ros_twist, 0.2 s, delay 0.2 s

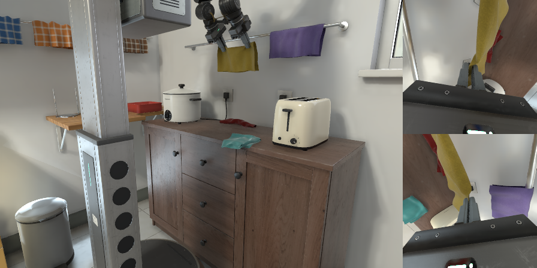R 584 -67 1237, 67 -1 -75, 75 -1 67, 2. L 585 88 1235, 67 0 -74, -74 0 -67, 9. Base. Camera -409 -810 1080, 66 72 -23, 74 -68 -1

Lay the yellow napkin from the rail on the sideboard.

right_twist: {linear: {x: -0.001, y: -0.004, z: -0.001}, angular: {x: 0.00, y: 0.00, z: 0.00}}
right_gripper: {position: 0.000}
left_twist: {linear: {x: 0.000, y: 0.000, z: 0.000}, angular: {x: 0.00, y: 0.00, z: 0.00}}
left_gripper: {position: 0.001}
cmd_vel: {linear: {x: 0.029, y: 0.000}, angular: {z: 0.06}}
